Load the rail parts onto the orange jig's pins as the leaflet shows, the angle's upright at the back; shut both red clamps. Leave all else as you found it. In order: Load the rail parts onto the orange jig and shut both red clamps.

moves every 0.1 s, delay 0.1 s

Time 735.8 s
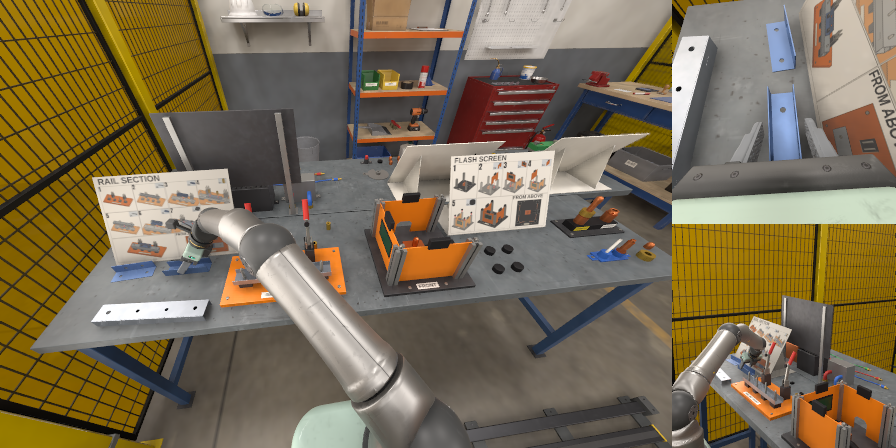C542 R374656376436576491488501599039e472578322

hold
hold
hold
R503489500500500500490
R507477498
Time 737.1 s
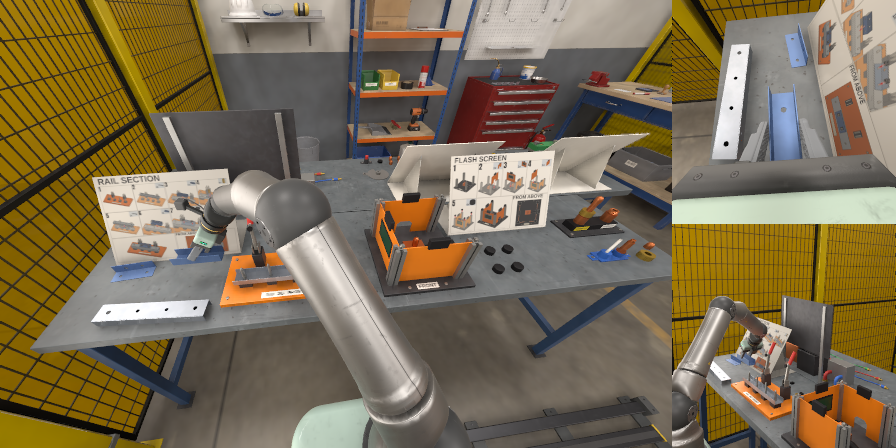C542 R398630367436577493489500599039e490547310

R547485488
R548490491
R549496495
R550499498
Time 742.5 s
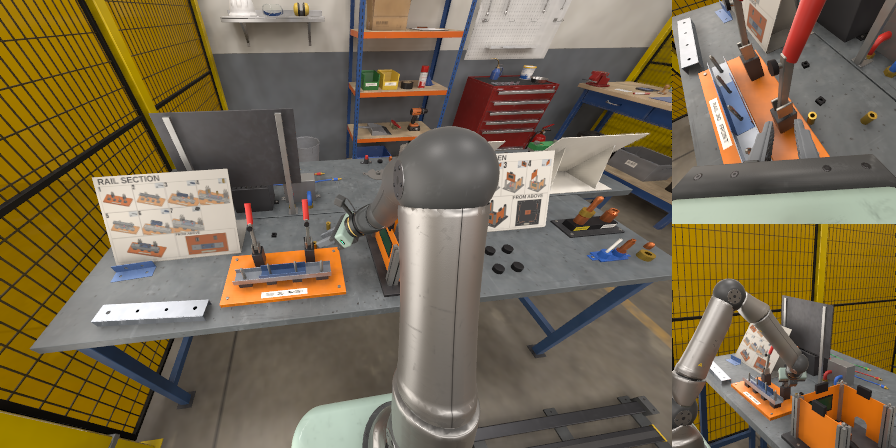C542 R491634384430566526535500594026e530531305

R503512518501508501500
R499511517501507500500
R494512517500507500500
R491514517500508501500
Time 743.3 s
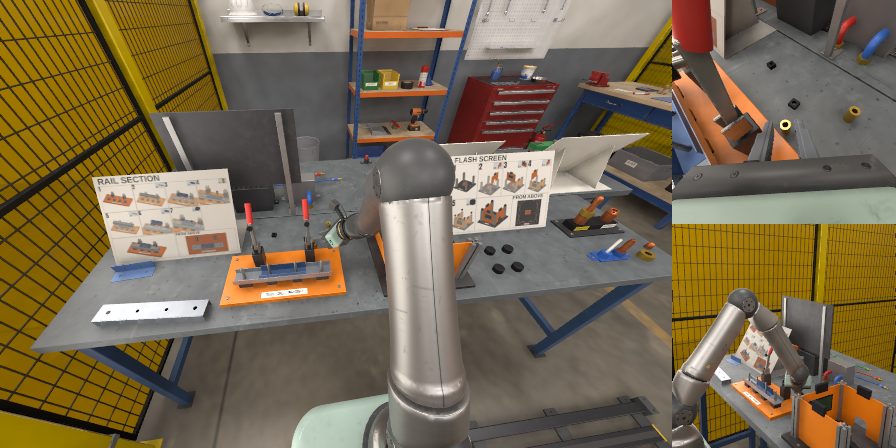C542 R485647398435565540553500585026e526539317

R495509504
hold
hold
hold
R497507501
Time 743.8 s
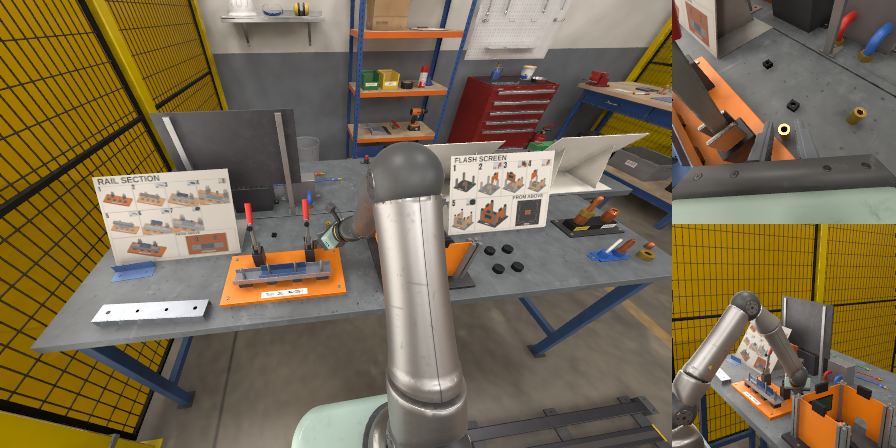C542 R484649399436565541554500584026e525540319

R495514503
R494516503
R495513503
R497508502
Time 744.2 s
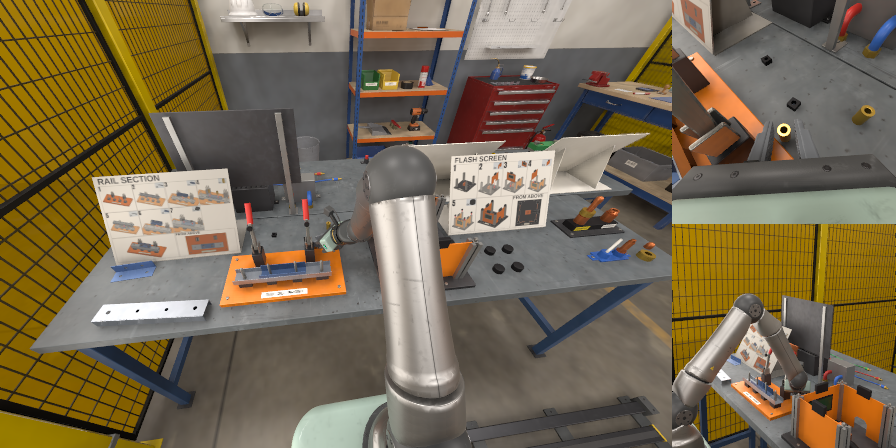C542 R482654400436565541554500584026e524543322

hold
hold
R500500500500500500483
hold
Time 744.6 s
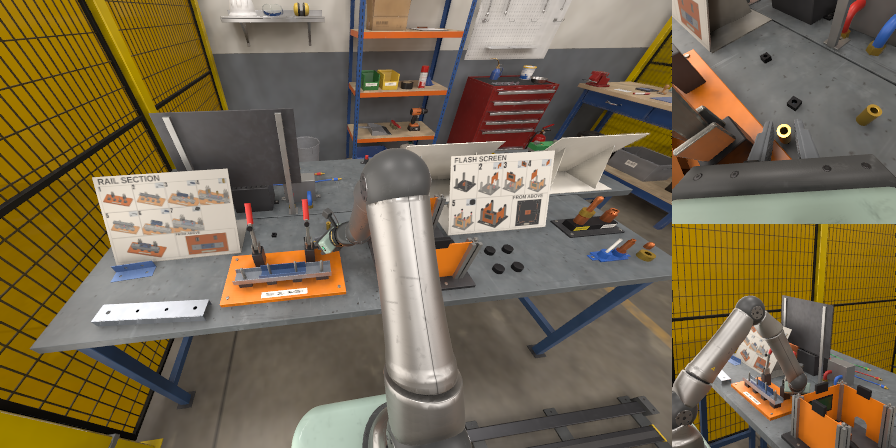C542 R482656400436565541554500584026e523544324

hold
hold
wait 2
R500490500
R502479500500501500500
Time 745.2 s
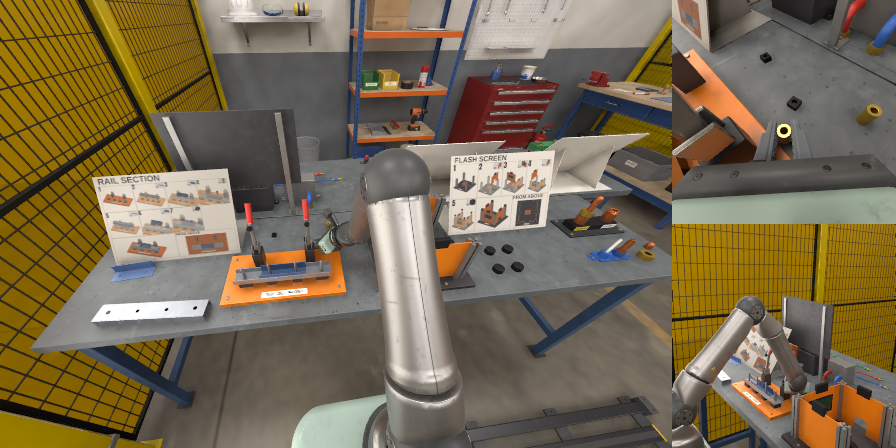C542 R481656400436565541554500584017e523544324

R511475500499504499500
R520475499497507498500
R527470496496510496500
R528467491495513495500
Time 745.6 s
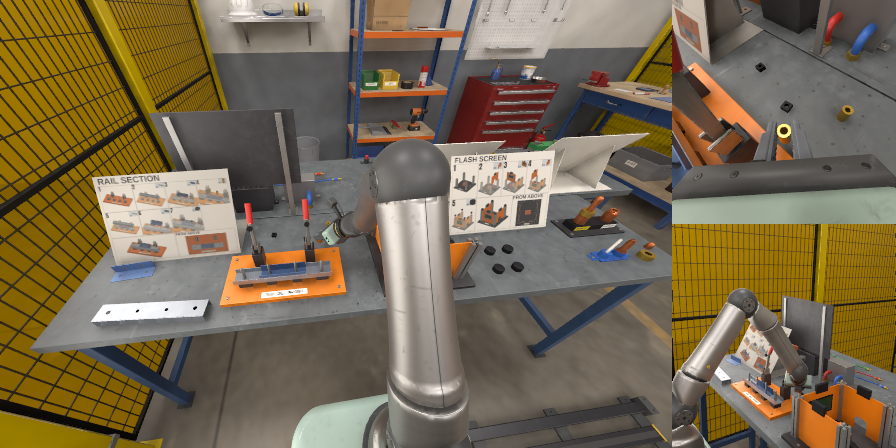C542 R489642399442568545563501578017e526535312

R521470485495515496500
R510475479496516496500
R497479473497516497500
R487482468498516497500
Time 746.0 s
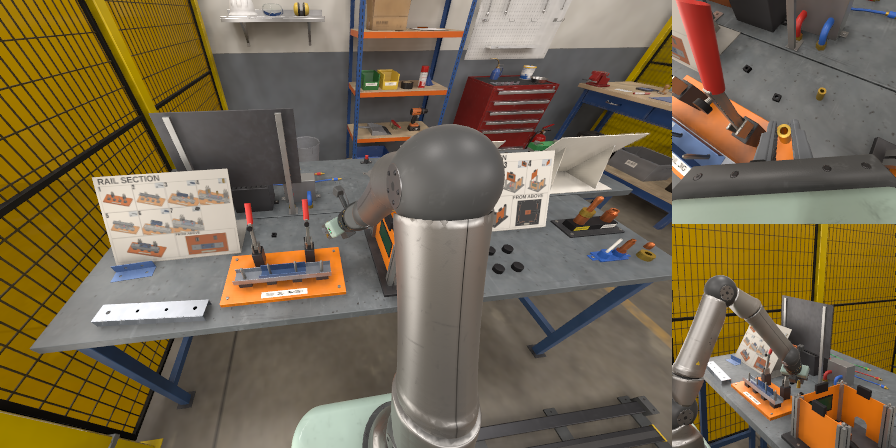C542 R494630390458574553579502561017e527526293

R479486466499517498500
R474489466500517500500
R471493469502517500500
R470496472504517501500
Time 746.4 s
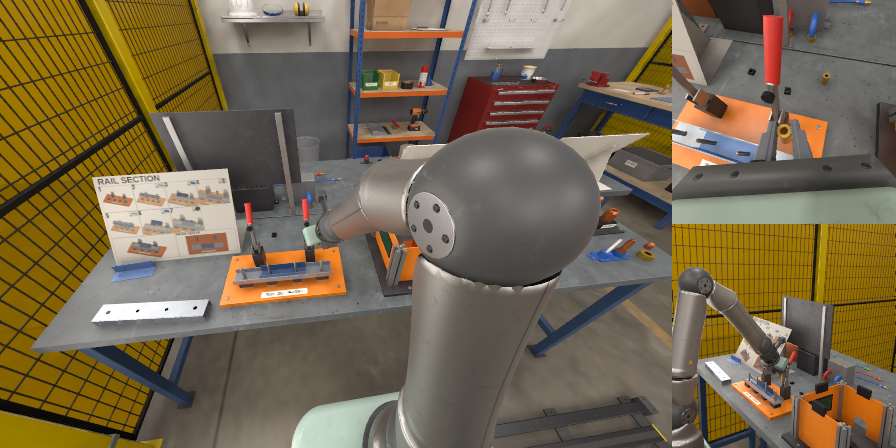C542 R483625376474574562593500538017e526521278

R470500475506516502500
R473502481507515502500
R481507487506513501500
R489509492506510501500
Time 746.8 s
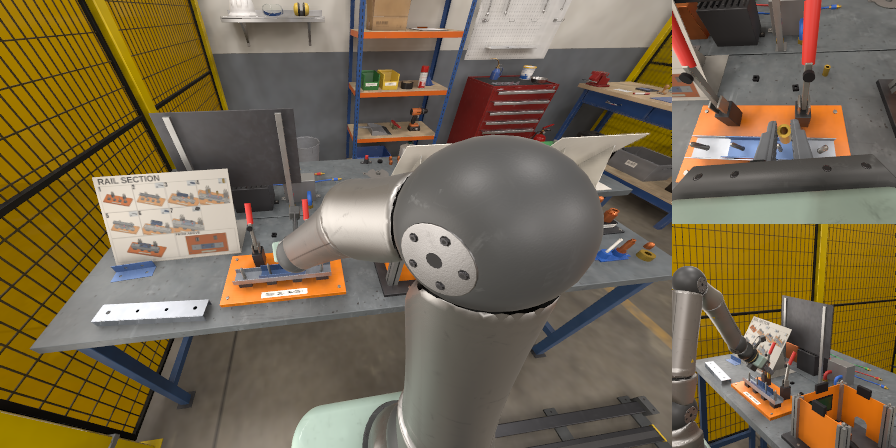C542 R472626367488567573599500516017e521522277

R495506497504506501500
hold
R500500500
hold
R500501500
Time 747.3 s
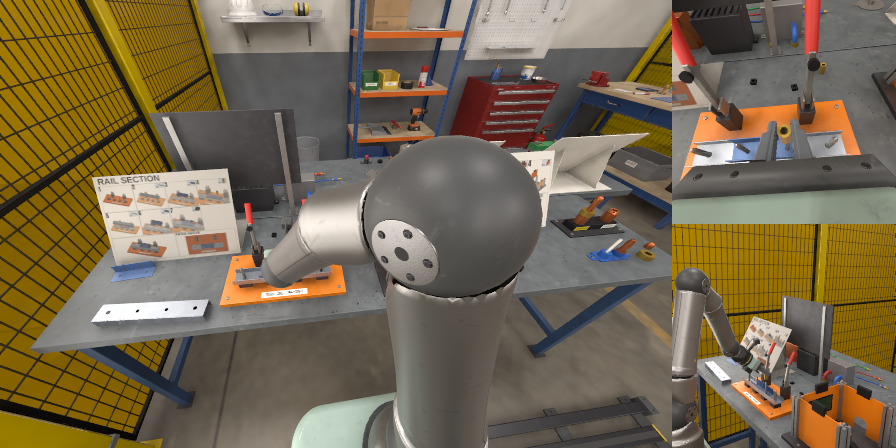C542 R471628366492564576599500511017e519523279

R501506500e500501507
R502510499500499499500
R501512500
R500513499
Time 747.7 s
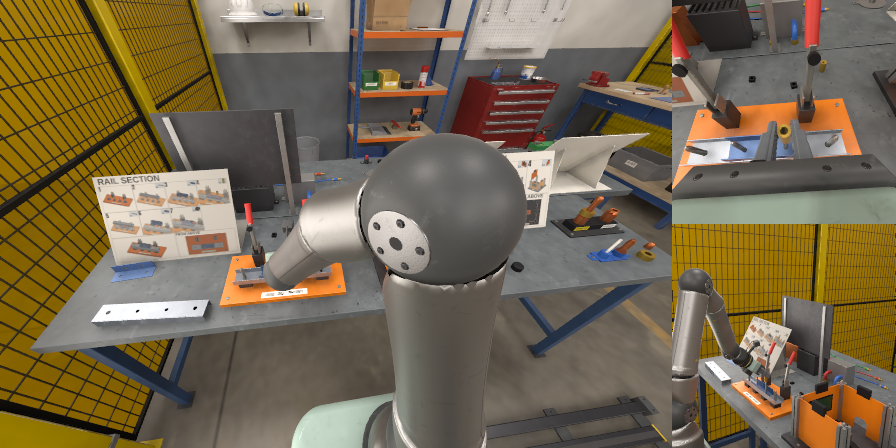C542 R471631366491564576599499512017e518523283

R500517500
R500521500
R500523500
R500522500
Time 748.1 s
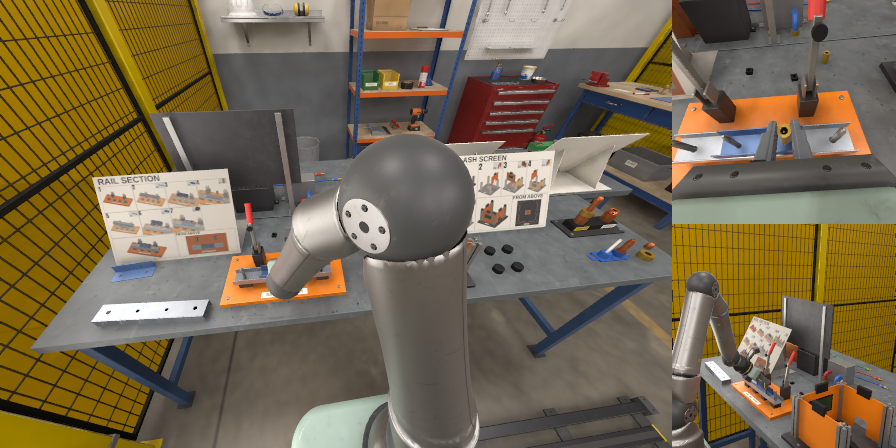C542 R471639366491564576599499512017e515525287

R500516500
R500510500
hold
hold
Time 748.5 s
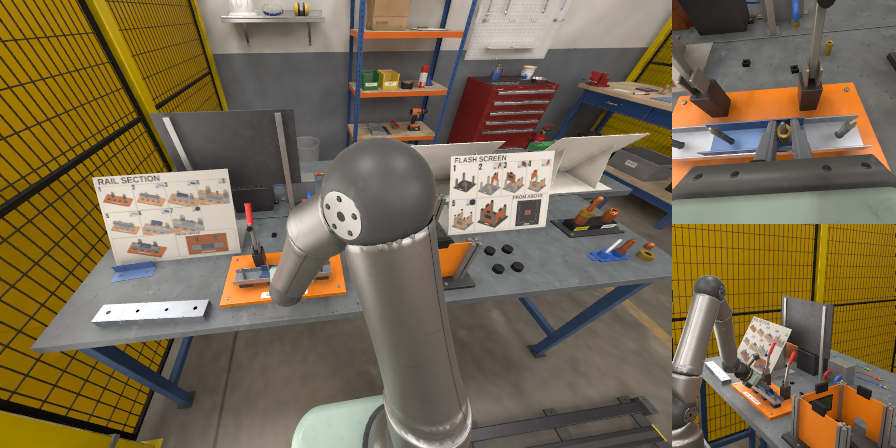C542 R471645366491564576599500512017e511529294

R501502500500500499510
R501502500500500499509
hold
hold
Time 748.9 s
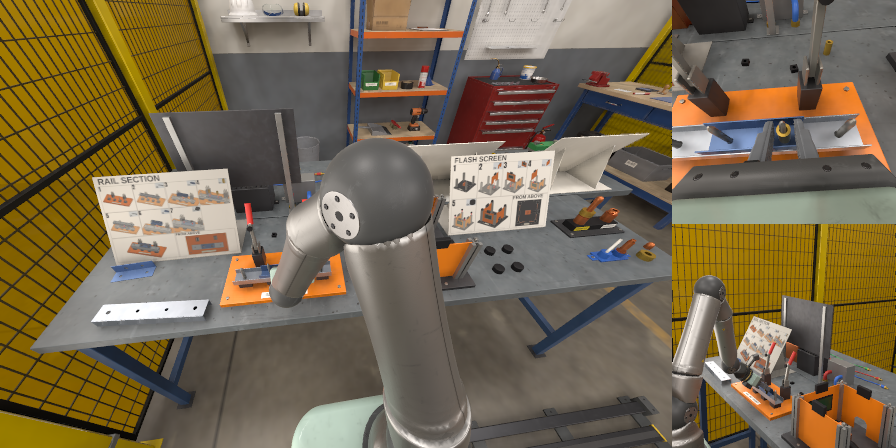C542 R471646366492564576599499512026e511529294

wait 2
R500485500
R500471500
R502469501
R506475505
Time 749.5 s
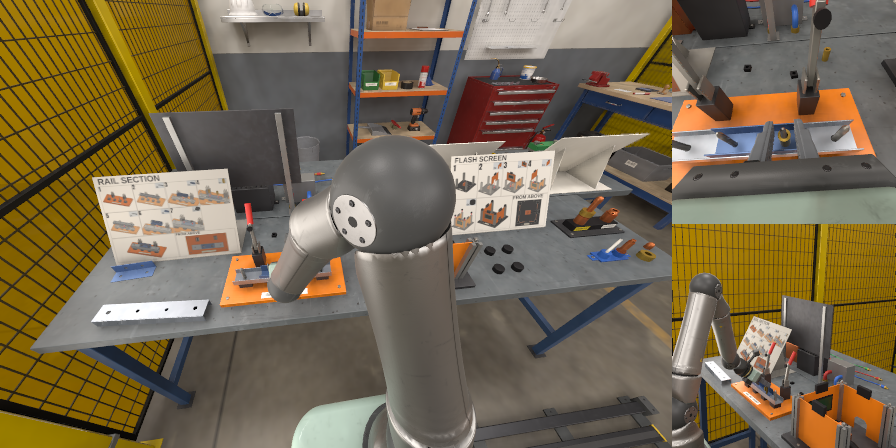C542 R471639366492564576599499512026e514526289

R518479513500500501500
R530484522
R538490530
R539494533500500500507
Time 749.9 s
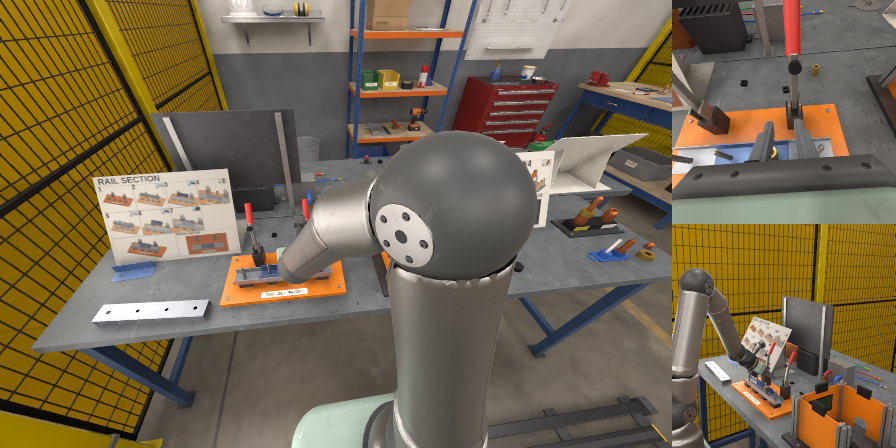C542 R481629373491564576599500512026e523523282

R538498536
R534503540
R525510544
R515515546
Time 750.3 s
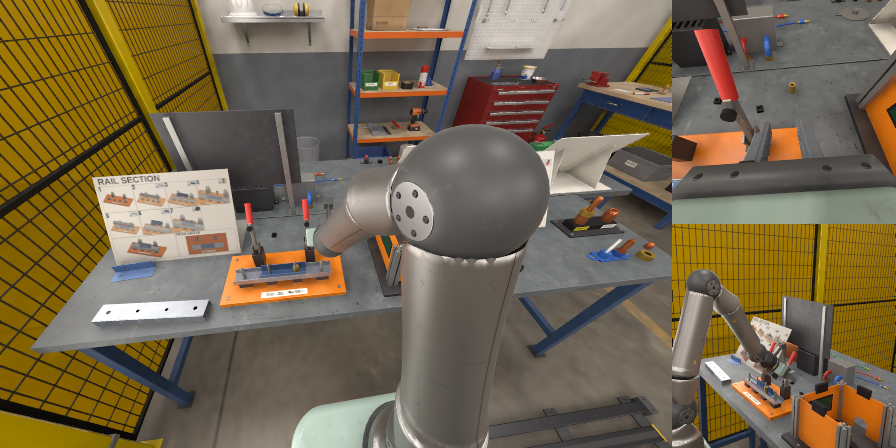C542 R497629390491564576599500512033e526525292

R505520547
R498524546
R493527545500499501500
R490527542
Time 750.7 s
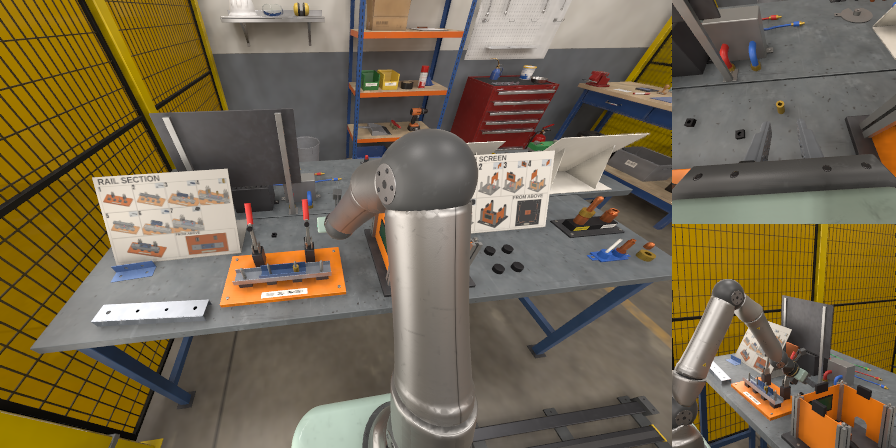C542 R500637409491564576599500512033e525532307

R490525536
R490521527
R494511514
R497503503
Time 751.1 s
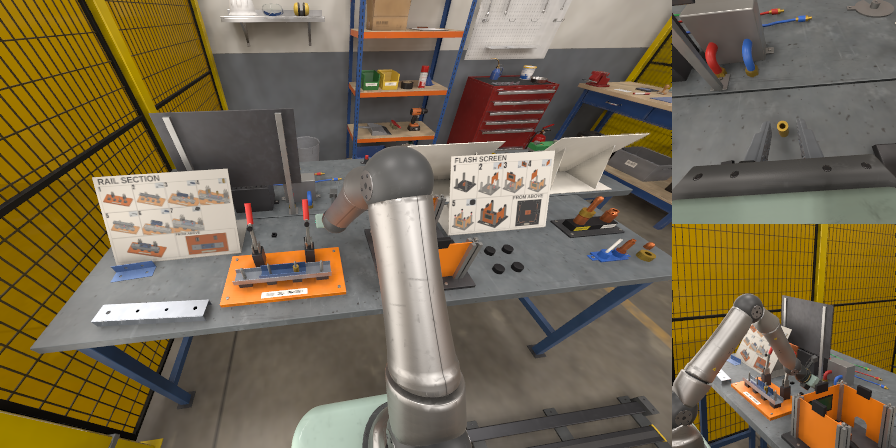C542 R496649425490565576599500512033e523545324

hold
hold
R499507503
R499514506500499499500e497510510
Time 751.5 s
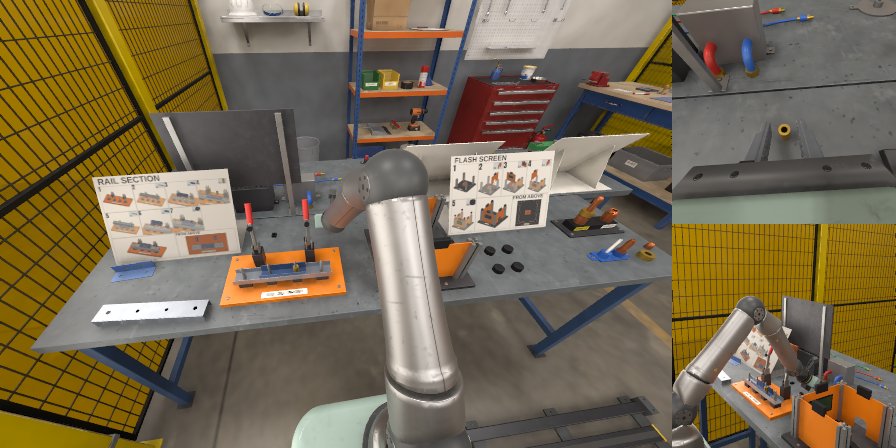C542 R496650426490564576599500512033e523546325

R499516507
R498513506
R500508504
hold
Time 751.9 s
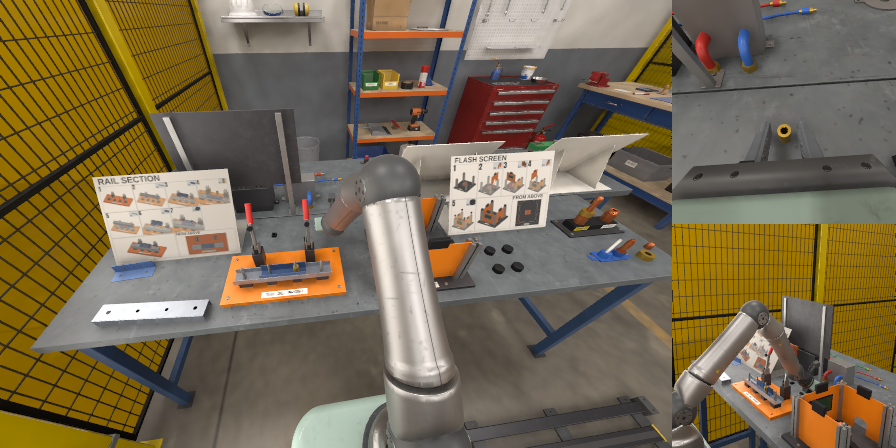C542 R495655428490564576599500513033e522549328

hold
R499499500500500500477
hold
R500500500
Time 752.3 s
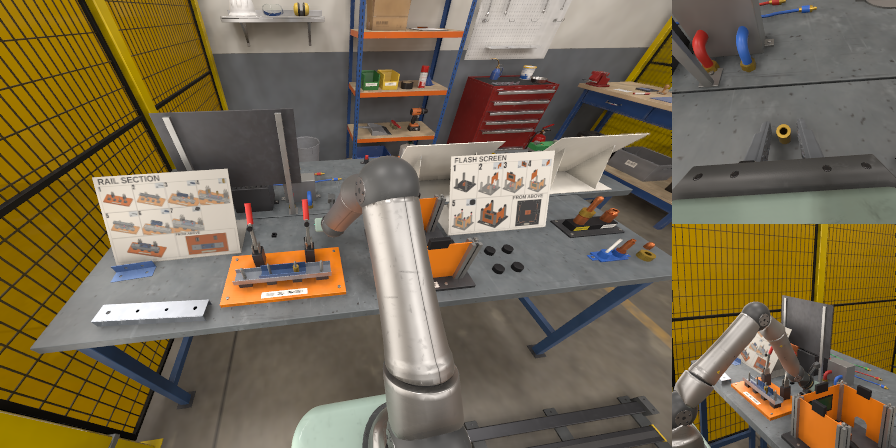C542 R495656429490564576599500513021e522550329

hold
hold
hold
R501492497
R503483491
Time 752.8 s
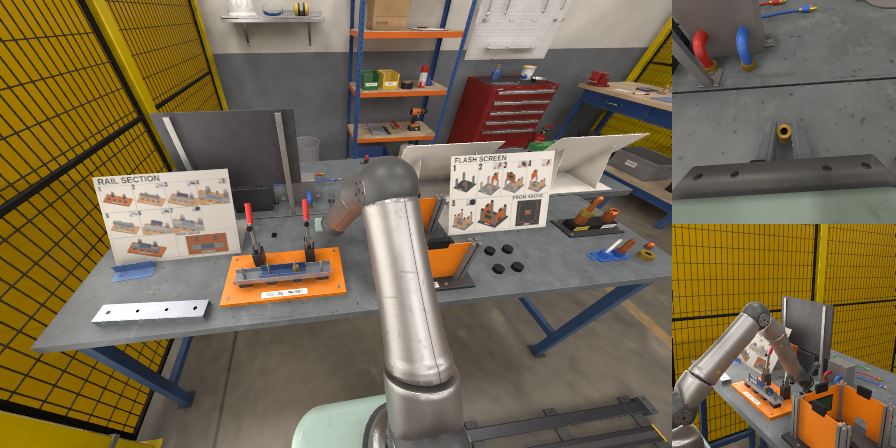C542 R495656429490564576599500513017e522550329

R507477479500501500500
R511476467499501500500
R511475459499501500500
R509475456499501500500
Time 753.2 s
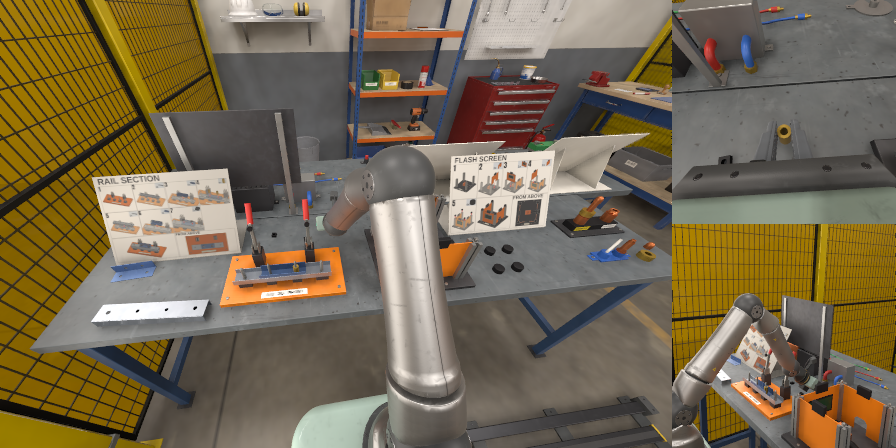C542 R499646417491565576599500512017e525537315

R506476455
R502477454499501500500
R493478454
R484479455500500500500
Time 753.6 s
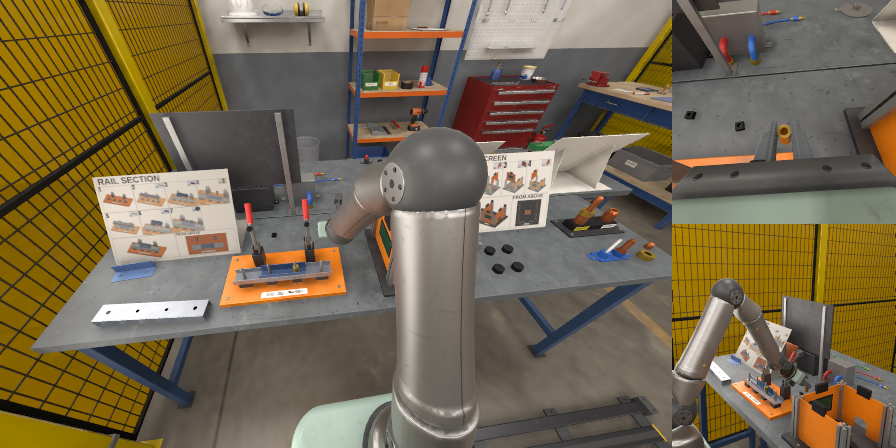C542 R500635397492565575599500511017e526527296

R475483459501500500500
R467486463501500500500
R460489468501500500500
R457492472
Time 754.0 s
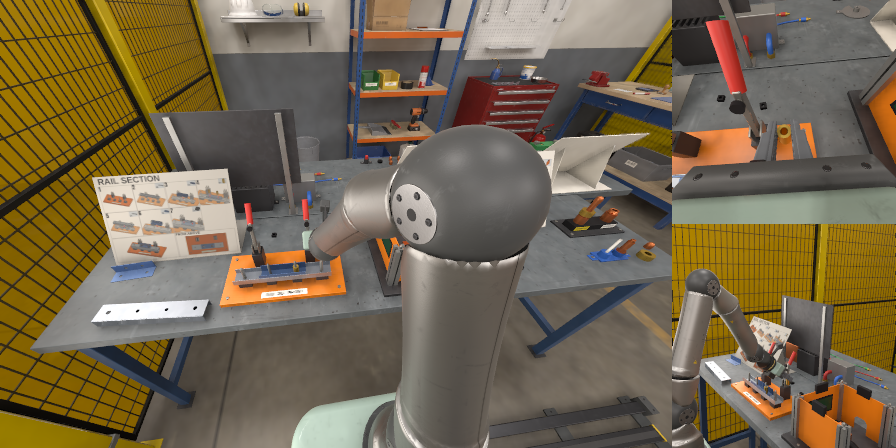C542 R488627379491564576599500511017e524522282

R454495476
R452496479501499500500
R451500481
R452502483
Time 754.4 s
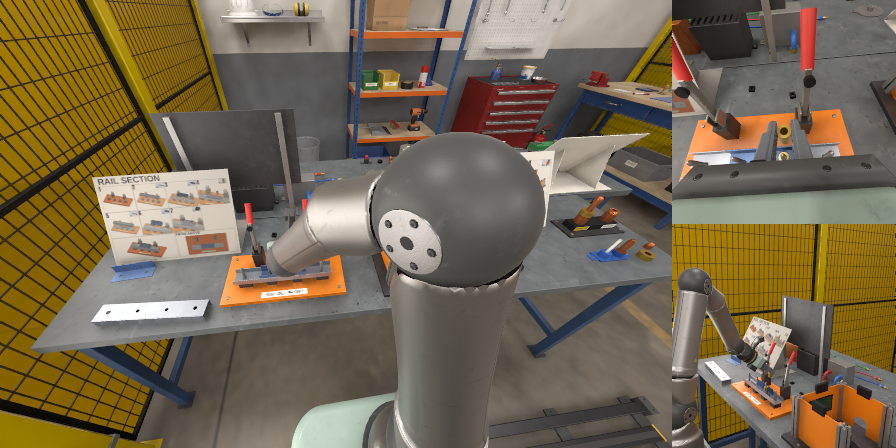C542 R467625369491563577599500512017e517523282

R461505487499500500500e479507507
R472507491
R485505496
hold
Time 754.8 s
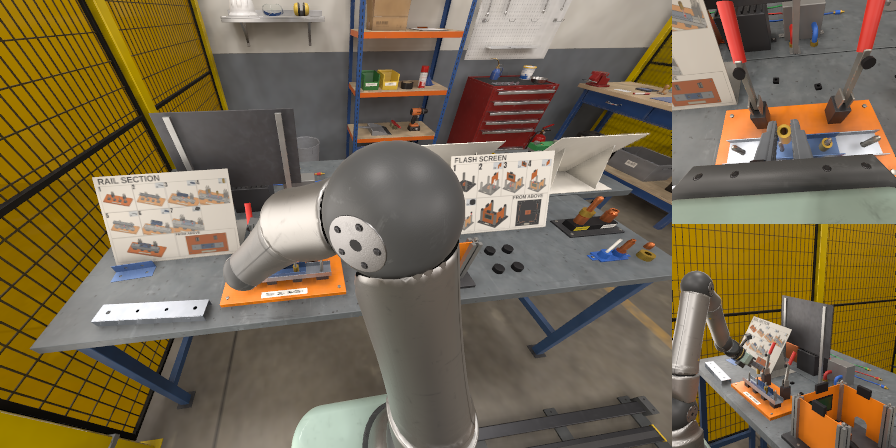C542 R451628364491564576599500512017e510526285

hold
hold
R500500500
R500503500
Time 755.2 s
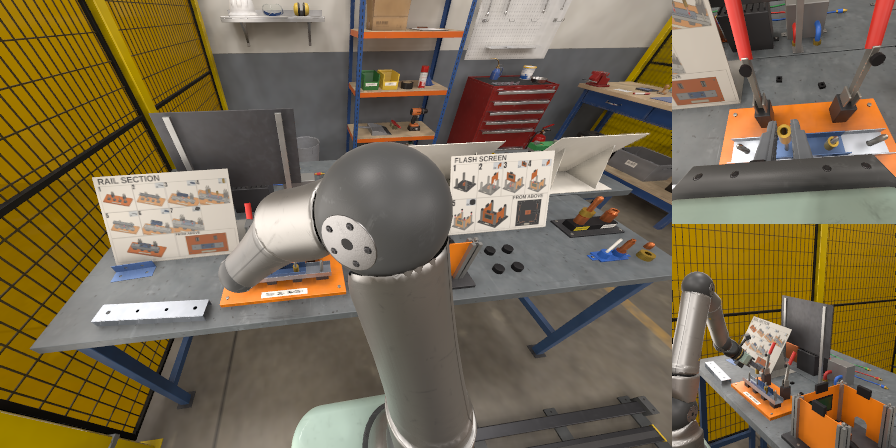C542 R451628364491564576599500512017e510526285

R501508500499501499500
R501511500
R500512499
R500515499
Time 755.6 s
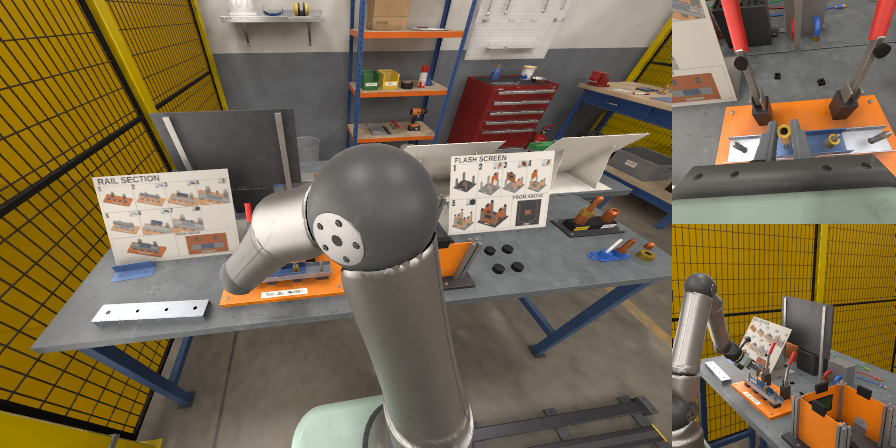C542 R451631364492565576599499511017e509527287

R500519500
R500523500
R500523500
R500519500
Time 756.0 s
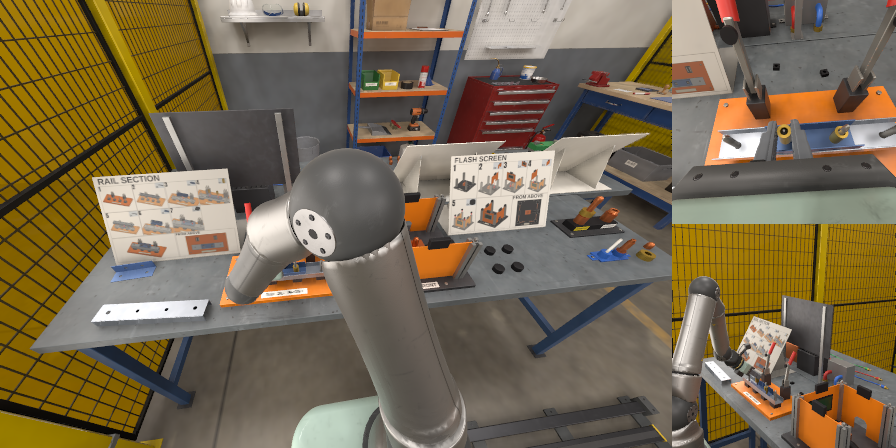C542 R451640364492565576599499511017e504530291

R501513500
R501507500
hold
hold
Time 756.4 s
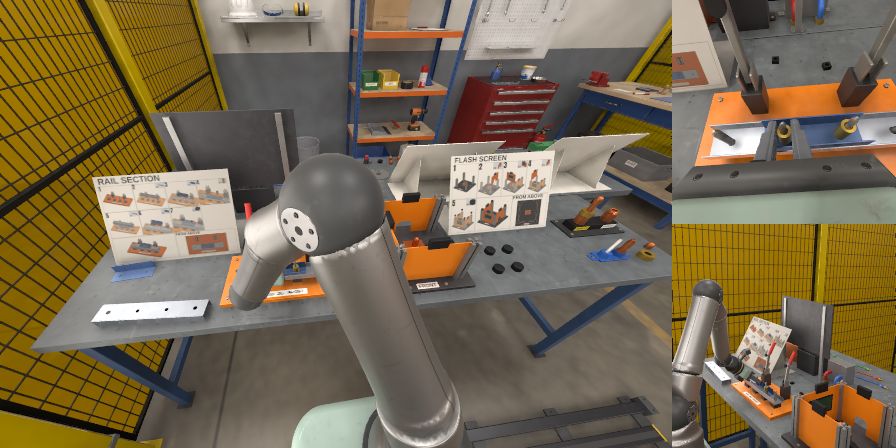C542 R451645364492564576599499511017e501533295

R500501500500500500510
R500501500500500500509
hold
hold
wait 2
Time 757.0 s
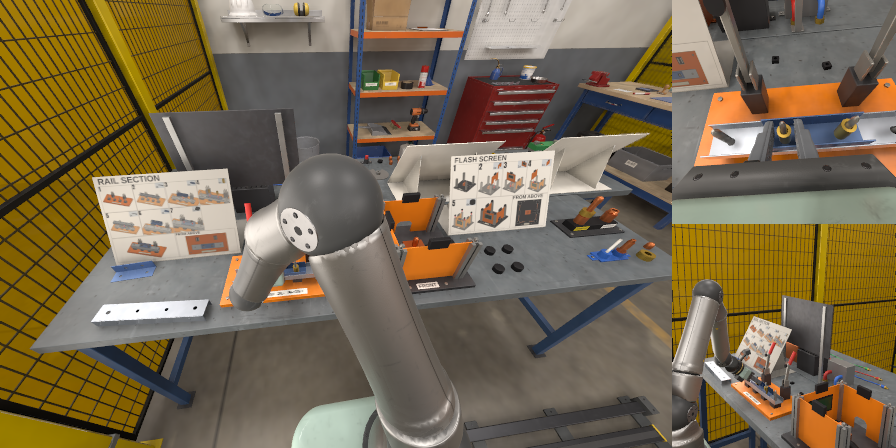C542 R451645364492564576599499511026e501533295

R500484500
R499468500500499500500
R496457499499494500500
R490454500499488500500
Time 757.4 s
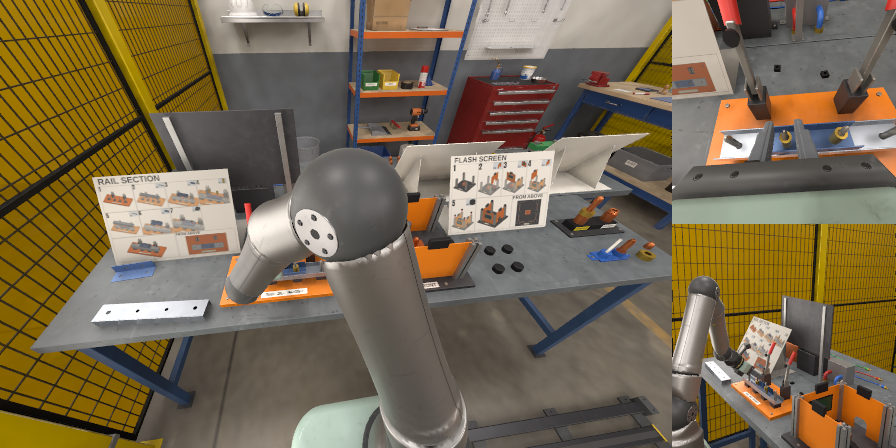C542 R450633364489565575599499515026e508527288

R481458498500484500500
R473466497501482500540
R467474497500481500540
R464480496500481500531
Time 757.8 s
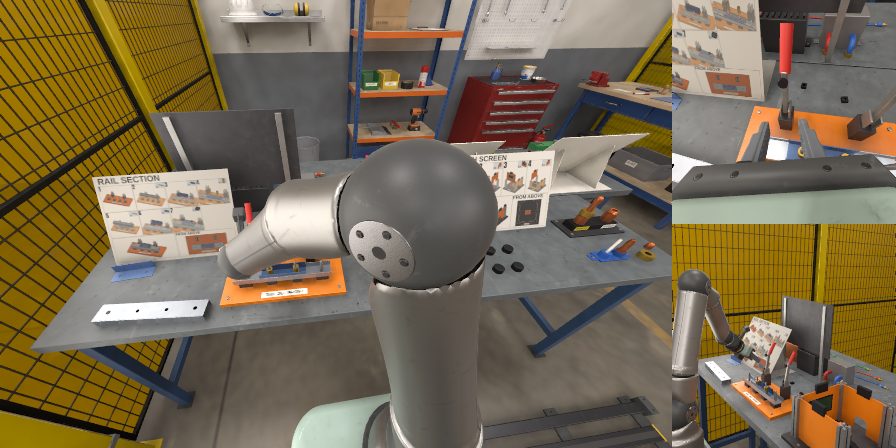C542 R439617363470565570591499541066e515524281

R460486495500481500500
R458490493500482500500
R457494491500482500500
R458498489500481501500
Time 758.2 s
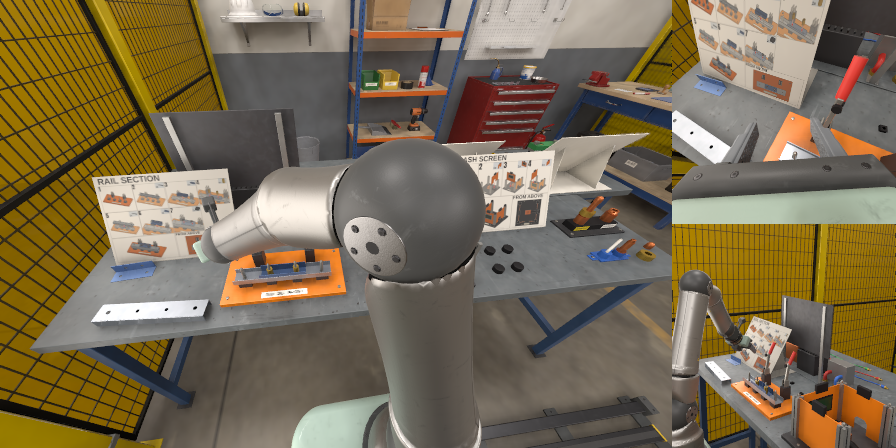C542 R421613360451565558576499565068e513525284

R461503487499481501500
R463509484499481500500
R466517481500481500500
R469524479500481500500e476510508
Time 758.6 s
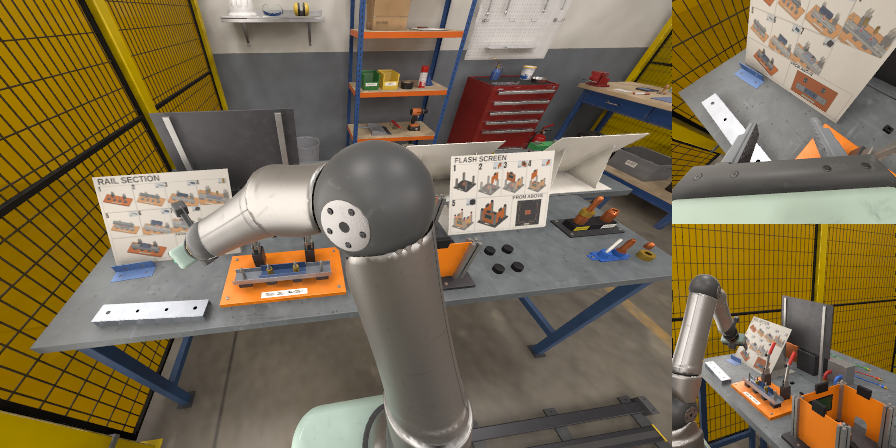C542 R404617353437565541554500584068e508529292

R469529478499481500500e466512499
R469531480500481501500e465516502
R469532481500481501500e470520512
R470533483500482501500e473523520
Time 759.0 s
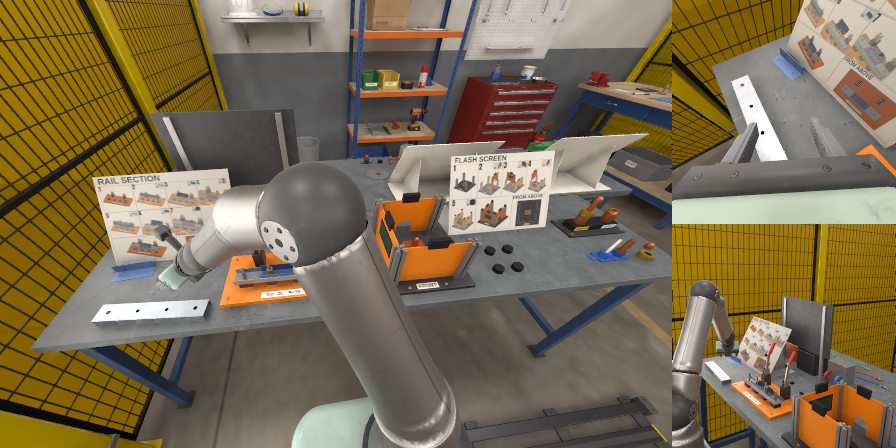C542 R390631344427565521528500596068e493536295

R469535482500482501500
R469534483500482501500
R472532486500484500500
R477527490500488500500
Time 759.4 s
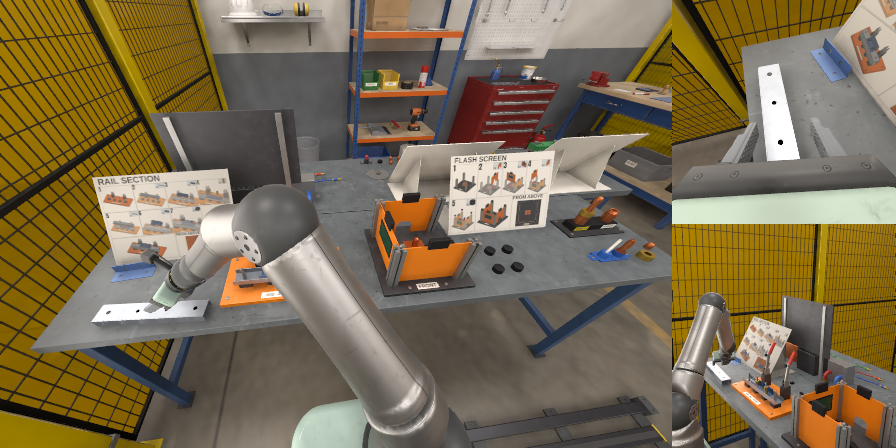C542 R378645337424565503504500600068e484545302

R488515494500494501500
hold
hold
R500500501
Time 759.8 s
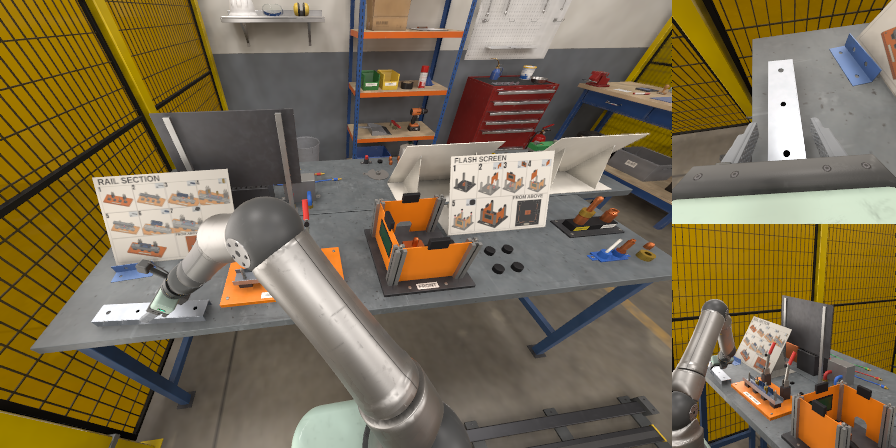C542 R373650335423564497496500600068e479553306

R499502501
R496509500
R492517500
R491519500
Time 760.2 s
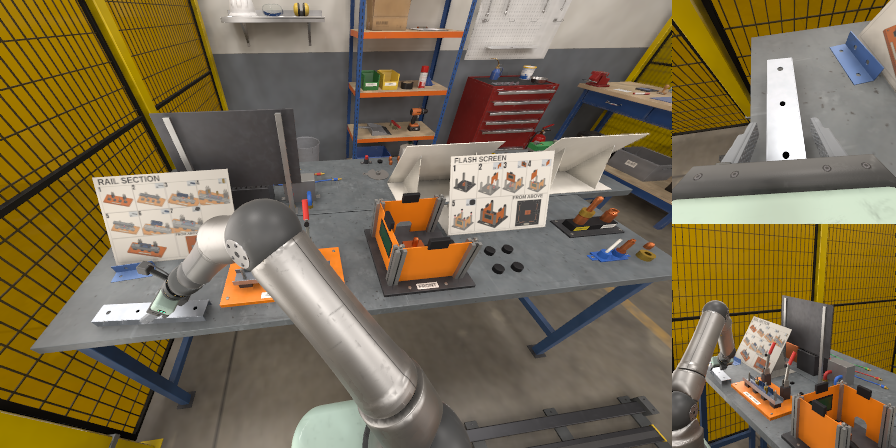C542 R372653335423564497496500600068e478554307

R492517499
R495510499
hold
hold
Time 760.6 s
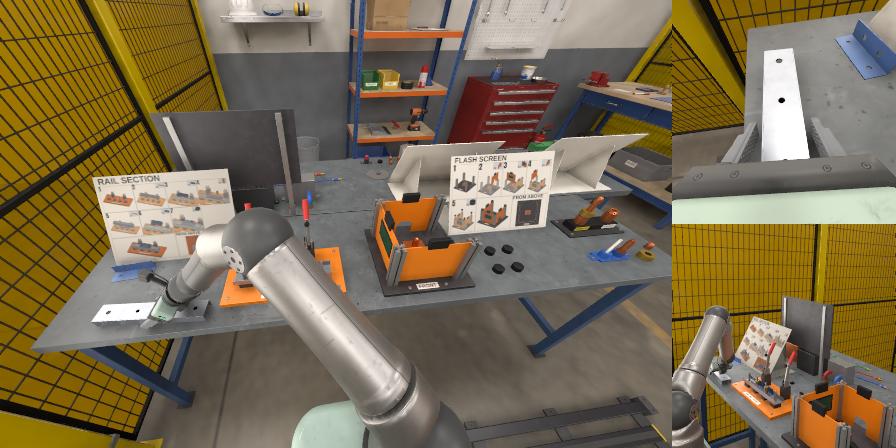C542 R369659335423564497496500600068e474559309

R500500500500499500476
hold
hold
hold
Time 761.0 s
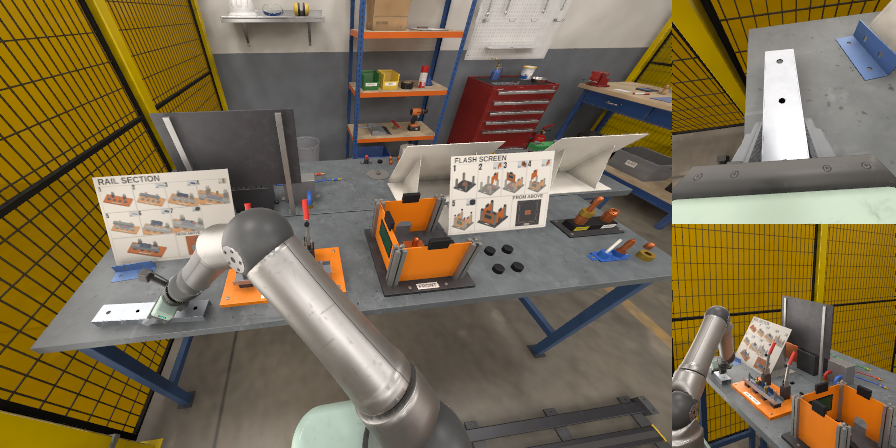C542 R369659335423564496495500600052e474560309

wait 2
R502492501500500500490
R507484502
R519476504500500500500
R531474507
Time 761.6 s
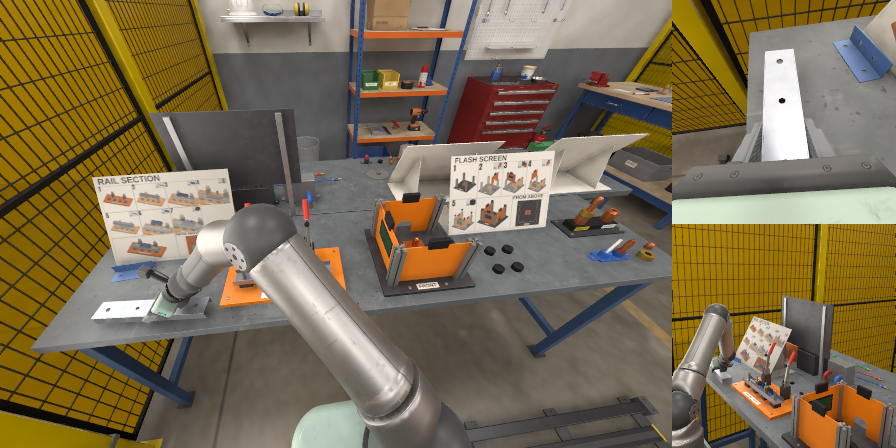C542 R374653336424565496495500600052e478555308

R538473510
R542475510
R544476509
R544476509e527477488
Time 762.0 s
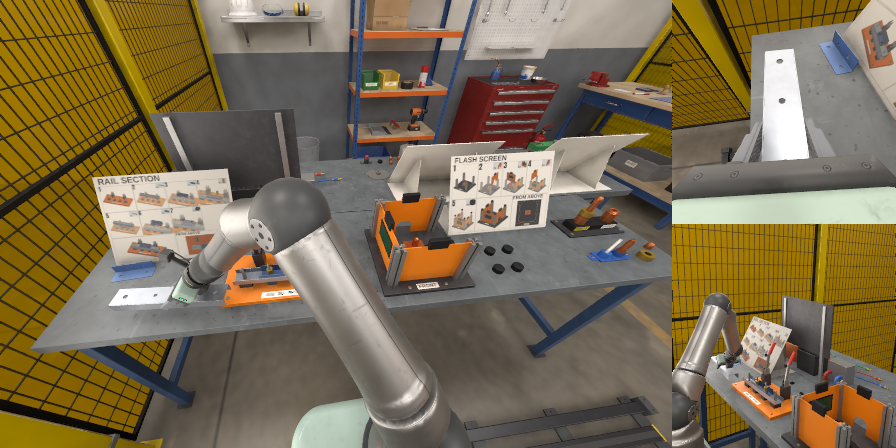C542 R389644339424564496495500600052e488546306

R544476510500499500500
R544477509
R545478510
R545481511
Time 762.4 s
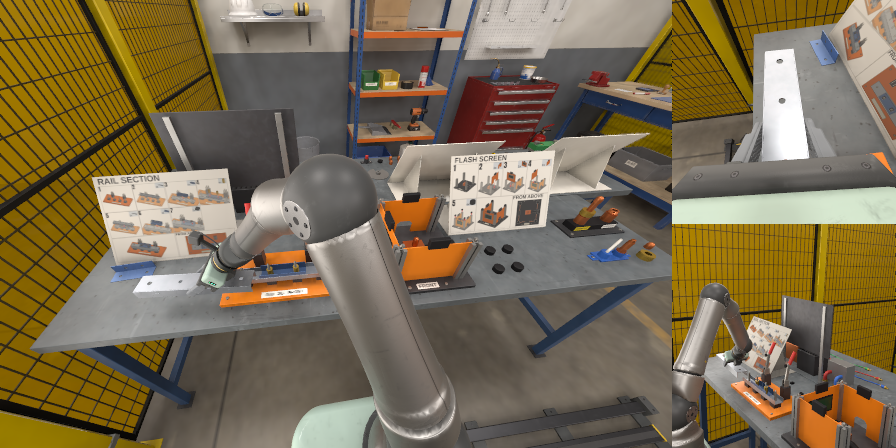C542 R411633344424565496494500600052e503534299

R546486514
R547491517500499501500
R546494519500498501500
R546496521499498500500
